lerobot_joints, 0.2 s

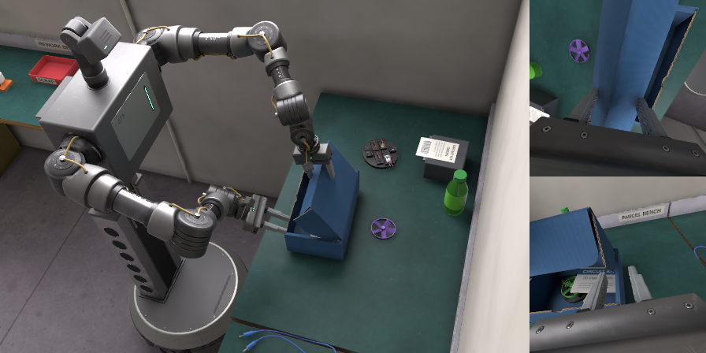R joints 80 11 -125 108 -27 -85 -32, 572 -57 181, 90 11 -41, 12 -99 1, 36. L joints 97 11 -115 77 -64 0 -109, 639 130 220, 23 2 -97, -97 -6 -23, 63. Torso joints 915. Base. Camera 1026 -950 1664, -30 55 -78, 94 33 -13
{"right_j1.pos": 80.4, "right_j2.pos": 11.4, "right_j3.pos": -124.9, "right_j4.pos": 108.4, "right_j5.pos": -27.2, "right_j6.pos": -84.7, "right_j7.pos": -31.5, "right_grip.pos": 33, "left_j1.pos": 97.5, "left_j2.pos": 11.1, "left_j3.pos": -115.3, "left_j4.pos": 77.1, "left_j5.pos": -63.9, "left_j6.pos": 0.1, "left_j7.pos": -109.4, "left_grip.pos": 57, "t1.pos": 915.2, "forward.pos": 0.0, "left.pos": 0.0, "turn_left.pos": 0.0}

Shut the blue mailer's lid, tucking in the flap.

{"right_j1.pos": 83.1, "right_j2.pos": 13.4, "right_j3.pos": -126.8, "right_j4.pos": 111.1, "right_j5.pos": -27.1, "right_j6.pos": -81.3, "right_j7.pos": -30.6, "right_grip.pos": 63, "left_j1.pos": 97.2, "left_j2.pos": 12.8, "left_j3.pos": -117.3, "left_j4.pos": 85.7, "left_j5.pos": -60.8, "left_j6.pos": -9.2, "left_j7.pos": -103.5, "left_grip.pos": 57, "t1.pos": 914.4, "forward.pos": -0.1, "left.pos": 0.0, "turn_left.pos": 0.0}
